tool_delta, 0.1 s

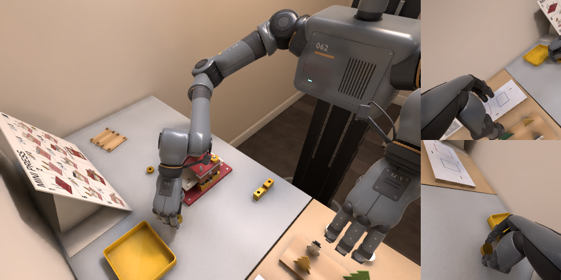R -117 630 362, -1 100 1, -22 1 -98, 9, tips 16 27 124, 25 63 125, 6 44 66, -13 42 58. L 225 411 217, -1 100 0, 71 0 71, 58, tips 17 -10 124, 27 -84 125, 6 -84 124, -16 -85 121. Base. Camera 666, -2 68 73, 100 3 0

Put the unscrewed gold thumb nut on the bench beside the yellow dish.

R499502519499499503491t501507498i500493498m500500500r500500501 L500501500500500500501t500500500i500500500m500501500r500500500 B500500500
